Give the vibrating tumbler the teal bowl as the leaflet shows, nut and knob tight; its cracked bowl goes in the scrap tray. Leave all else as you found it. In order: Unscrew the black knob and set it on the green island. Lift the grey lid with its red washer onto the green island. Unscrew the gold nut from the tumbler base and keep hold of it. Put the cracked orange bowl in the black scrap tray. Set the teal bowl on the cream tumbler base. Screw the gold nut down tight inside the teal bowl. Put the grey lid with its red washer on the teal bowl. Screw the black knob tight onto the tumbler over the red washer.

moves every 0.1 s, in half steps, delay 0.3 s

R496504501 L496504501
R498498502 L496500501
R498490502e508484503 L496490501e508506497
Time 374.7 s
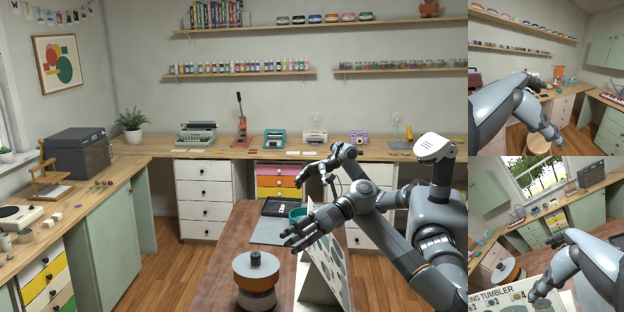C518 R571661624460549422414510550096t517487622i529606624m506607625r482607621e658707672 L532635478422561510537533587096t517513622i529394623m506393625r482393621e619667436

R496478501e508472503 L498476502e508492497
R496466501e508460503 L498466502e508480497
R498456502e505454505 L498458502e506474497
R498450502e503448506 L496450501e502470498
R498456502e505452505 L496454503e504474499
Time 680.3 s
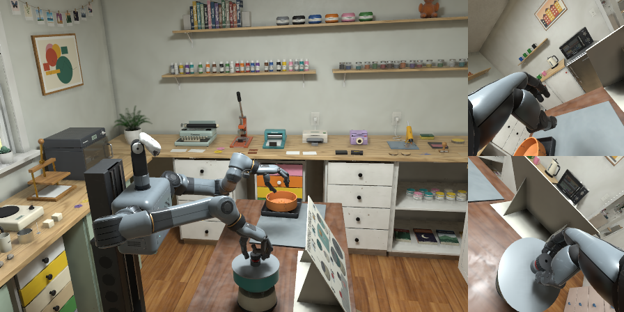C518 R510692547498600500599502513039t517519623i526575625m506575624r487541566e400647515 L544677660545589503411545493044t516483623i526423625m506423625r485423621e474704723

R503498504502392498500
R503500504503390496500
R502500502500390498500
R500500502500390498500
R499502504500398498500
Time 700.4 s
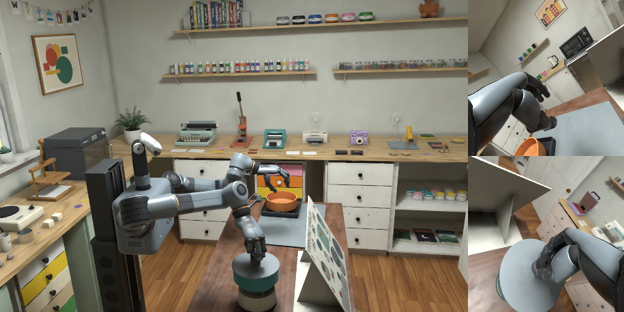C518 R510692548500600501544500410025t517525623i525567625m506568624r486543556e418636524 L544677661545589503411545493044t516483623i526423625m506423625r485423621e474704723

R496502497500442500500t500499499i500502500m500502500
R498502498500420500500t499499499i500502500m500503500
R498504498500420500500t499496499i501506500m500506500r500499502
R500504498500432500500r500499505
R502504500500460500500t500498500m500503500r500499505
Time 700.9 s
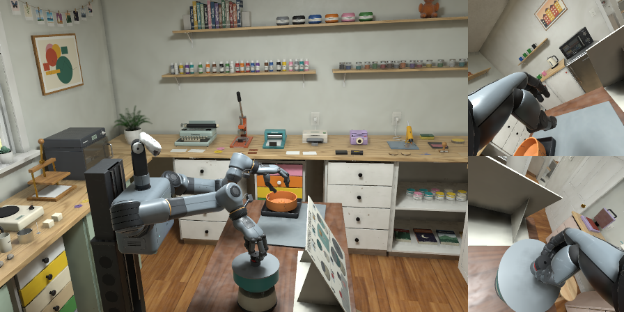C518 R510691547500600500571500430031t517521624i526569625m506569625r486543556e412639520 L544677661545589503411545493044t516483623i526423625m506423625r485423621e474704723

R501504504500486500500i500501500r500499505 L501502504
Rr500499505 L501502504
R500502500r500499505
hold
Rt500502501i500497500m500497500 L500502498
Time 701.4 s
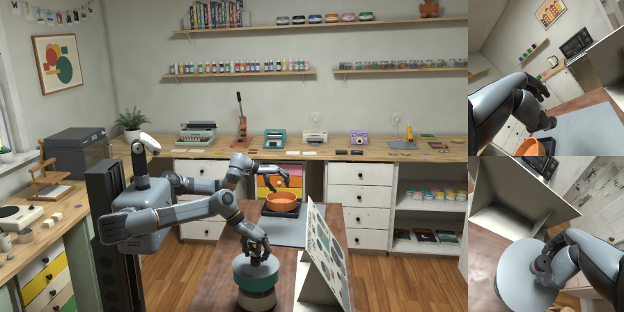C518 R510691547499600500593500463039t517518623i526575625m506575625r487541562e403645516 L544677661545589503411545493044t516483623i526423625m506423625r485423621e474704723

Rt500504501i499495500m500495500
Rt500505500i500495500m500495500
Rt500505500i499495500m500495500
Rt500501500i500497500m500495500
Ri500499500m500495500
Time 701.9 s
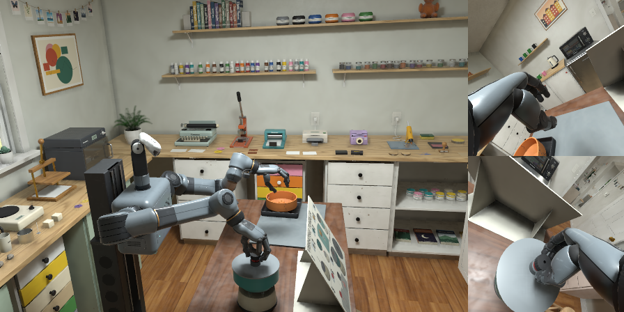C518 R510691547500600500593500463033t517521624i526571625m506571625r487541566e403645516 L544677661545589503411545493044t516483623i526423625m506423625r485423621e474704723

Rm500495500
Rt501508499i500495499m500498499
Rt502518496i499490498m500494497r500500498
Rt502523494i499488497m500492496r500500497
R500502502500502500500
R500502502500516500500t502523493i499486496m500491496r500500497
R500502502500530500500t502525492i499485496m500489496r500500497
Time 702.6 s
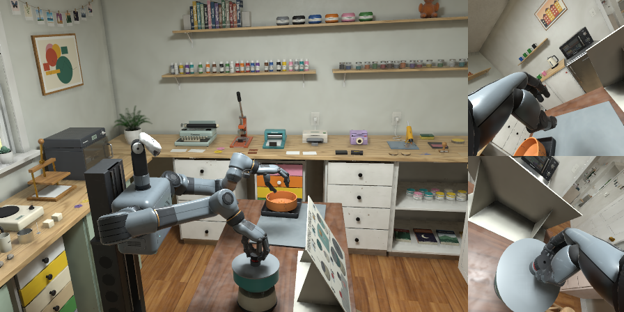C518 R510691547500600500593500463027t517523624i526569625m506565624r487541566e403645516 L544677661545589503411545493044t516483623i526423625m506423625r485423621e474704723

R500502502500538500500t504528491i499483495m500488495e520478513
R500500502500540500500r500500497
R500500502500538500500t507528491
R500500502500536502500t509528491m500488495r500501497
R500500502500524502500
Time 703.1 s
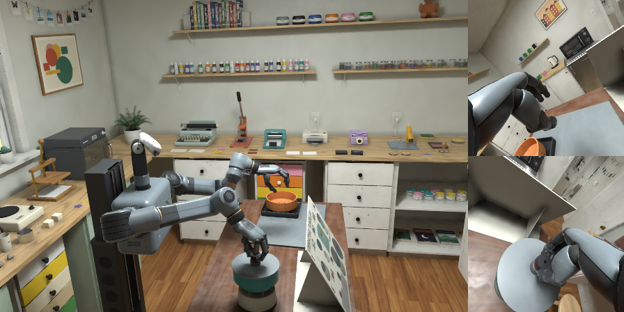C518 R510692547500600500584500446024t513525623i525568625m506565624r487541561e406643517 L544677661545589503411545493044t516483623i526423625m506423625r485423621e474704723

hold
Rt512528491r500501499
hold
Rt510521494i499488497m500491497
Rt503507499i500496499m500497499
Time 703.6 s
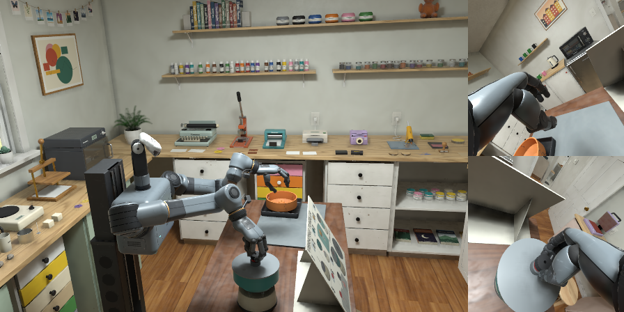C518 R510692547500600500569501428023t511526623i525567625m506564624r487542558e411640520 L544677660545589503411545493044t516483623i526423625m506423625r485423621e474704723

Rt500499500i500501500m500501500r500499501
Rt500499500i500501500m500501500
Rt500498500i500502500m500502500
Rt500498500i500502500m500502500 L500504502
Rt502494500i500505500m500505500r500500501
Rt504490500i501510500m500513500r500499505
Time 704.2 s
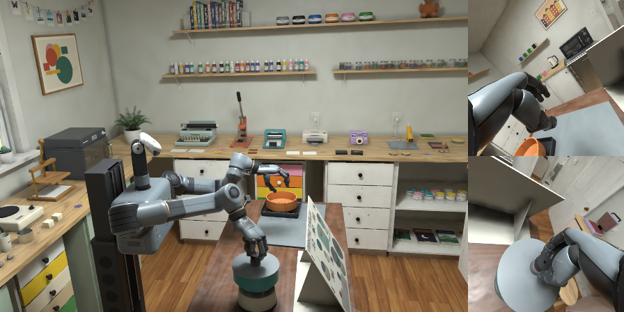C518 R510691547500600501569501428027t510524623i526569625m506567624r487541558e411640520 L544677660545589503411545493044t516483623i526423625m506423625r485423621e474704723

Rt505488500i501512500m500514500r500499506
Ri501508500r500499506
Rt503496500r500500504
hold
hold
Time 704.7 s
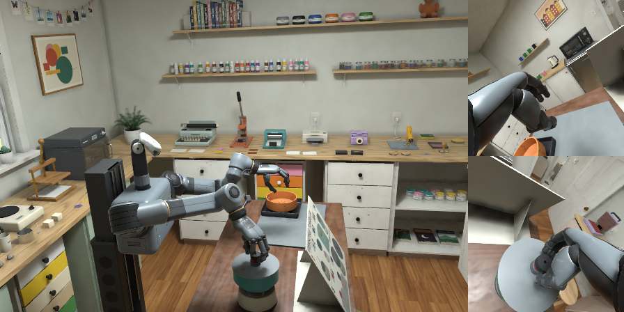C518 R510691547500600501569501427051t515513623i527581625m506581624r487540563e411640520 L544677661545589503411545493044t516483623i526423625m506423625r485423621e474704723

Rr500500501
R502500500
R500492500
R500480502
R498464500
R494452497500496500500
R478456481498486498500
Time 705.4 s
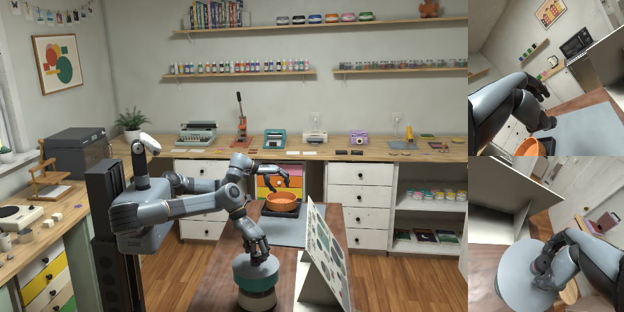C518 R510691547499600500569501427055t517510623i527583625m506583624r487540567e411639520 L544677661545589503411545493044t516483623i526423625m506423625r485423621e474704723

R461462462496476497500
R448474451494468497500
R443482446494464497500
R443488446494464497500
R443488446494462497500
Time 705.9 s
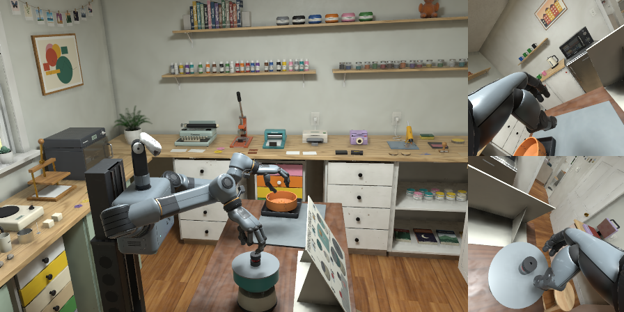C518 R506680543501600499575499434055t517510623i527583625m506583624r487540567e404642517 L544677661545589503411545493044t516483623i526423625m506423625r485423621e474704723

R442488448494464497500
R443488446494464497500e441570500
R443486446494464499500e455570502
R446488448494464499500
R453490457494468499500
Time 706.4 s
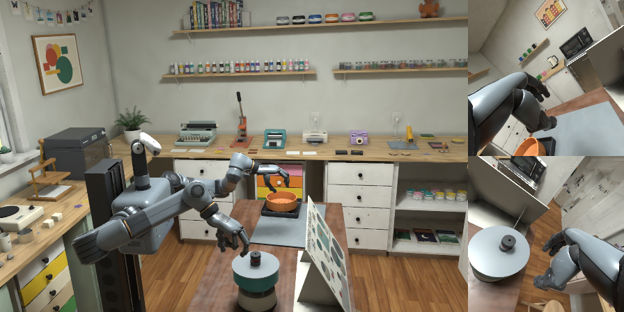C518 R490674528505600494593493463055t517510623i527583625m506583624r487540567e382661512 L544677661545589503411545493044t516483623i526423625m506423625r485423621e474704723

R462492465496476499500
R475494476498484500500
R484496484498488500500
R491500493
R495500495500498500500
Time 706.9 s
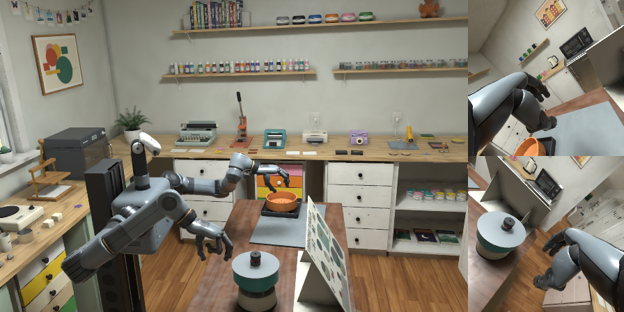C518 R477670514510599491599490492055t517510623i527583625m506583624r487540567e372676514 L544677660545589503411545493044t516483623i526423625m506423625r485423621e474704723

hold
hold
hold
hold
hold
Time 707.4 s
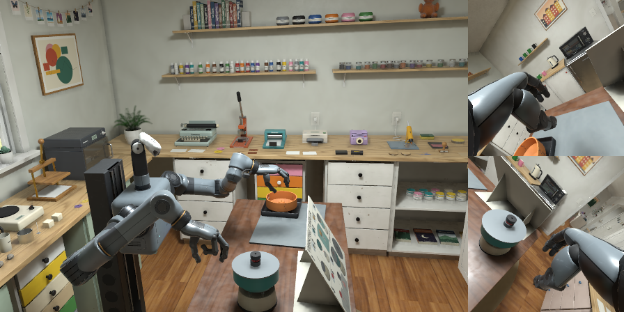C518 R474669512511599491599489498055t517510623i527583625m506583624r487540567e371678515 L544677661545589503411545493044t516483623i526423625m506423625r485423621e474704723

hold
hold
hold
hold
hold
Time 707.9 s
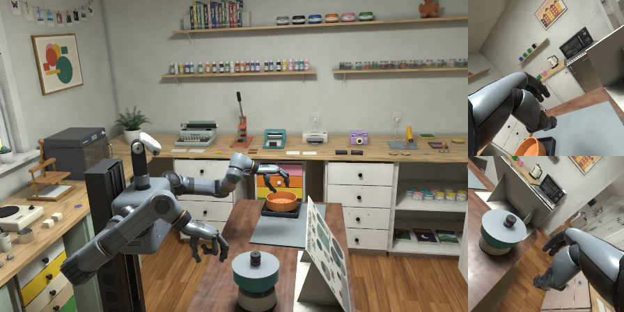C518 R474669512510599491599489497055t517510623i527583625m506583624r487540567e371677514 L544677661545589503411545493044t516483623i526423625m506423625r485423621e474704723

hold
hold
hold
hold
hold
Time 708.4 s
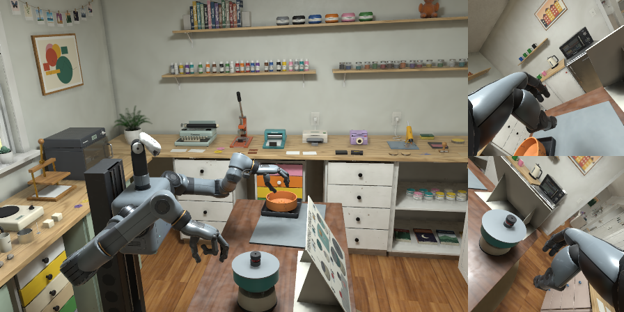C518 R474669512510599491599489497055t517510623i527583625m506583624r487540567e371677514 L544677661545589503411545493044t516483623i526423625m506423625r485423621e474704723

done
